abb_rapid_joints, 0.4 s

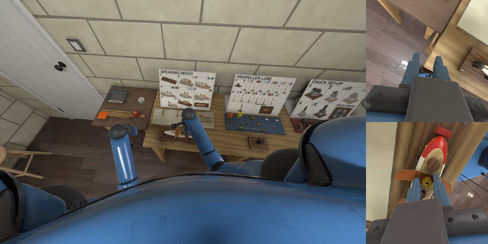R joints -19 4 103 0 -107 94, 436 -91 94, 0 0 -100, -96 -27 0, 24. L joints 6 -9 124 0 -91 0, 456 254 157, 42 4 -91, 10 -99 0, 28. Torso joints 775. Camera 95 -10 863, 48 -7 -87, -15 -99 0
T_ROB_R: MoveAbsJ [-19.4,4.0,103.0,-0.1,-107.0,93.7], vmax, fine, tool0;
T_ROB_R: g_MoveTo 24.3;
T_ROB_L: MoveAbsJ [5.9,-8.7,124.5,0.1,-91.0,0.2], vmax, fine, tool0;
T_ROB_L: g_MoveTo 28.0;
Set_torso [775.4];

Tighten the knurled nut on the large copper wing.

T_ROB_R: MoveAbsJ [-19.4,4.0,103.0,0.0,-106.9,38.8], vmax, fine, tool0;
